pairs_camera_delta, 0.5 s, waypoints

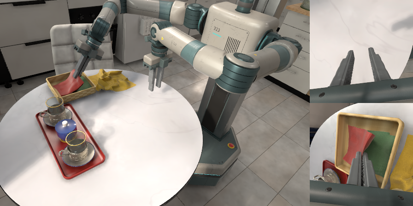R -379 -132 1028, -52 81 25, 59 14 79, 2. L -1 -77 971, -10 76 65, 72 -39 58, 35. Camera 1409, 11 -76 -64

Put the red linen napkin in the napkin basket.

R: position x=+8 y=+3 z=+12 rotation rx=-0.9 ry=-0.7 rz=+0.6 grip=+2 | L: position x=+0 y=+0 z=+0
